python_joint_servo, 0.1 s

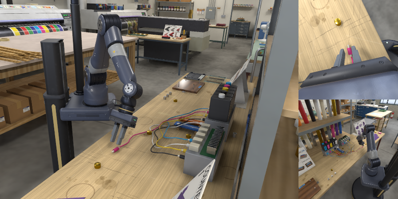R joints 62 41 90 -41 43 96, 201 -484 51, -31 -39 -87, -78 63 0, 24. Torso joints 523. Base. Camera 249 -1365 585, 9 93 -37, 100 -8 4
arm.servo_j([1.086, 0.722, 1.577, -0.720, 0.756, 1.675])
arm.gripper.move(0.024)
torso.move(0.523)
base.move(0.000, 0.000, 0.000)

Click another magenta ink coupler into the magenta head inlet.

arm.servo_j([1.076, 0.748, 1.585, -0.742, 0.741, 1.722])
